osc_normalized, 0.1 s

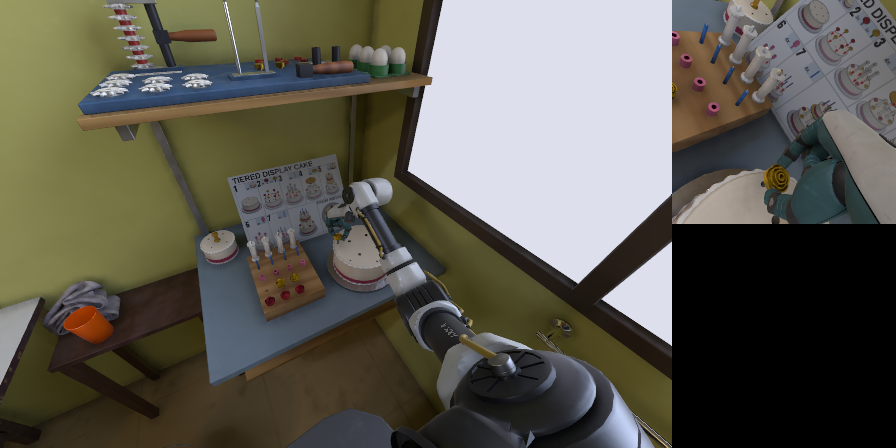R 570 -373 141, 0 1 -100, 90 43 0, 13, tips 15 28 124, 15 66 125, 6 45 63, -10 43 56, -22 42 51. Base. Head -32 40. Camera 65 -50 699, 65 -40 -65, -53 -85 0

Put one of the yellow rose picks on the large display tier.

[-0.001, 0.002, -0.015, 0.000, 0.000, 0.000, 1.00, 0.000, 0.000, 0.000, 0.000, 0.000, 0.000, 0.000, 0.000, 0.000, 0.000, 0.000, 0.000, 0.000, 0.000, 0.000, 0.000, 0.000, 0.000, 0.000, 0.000]
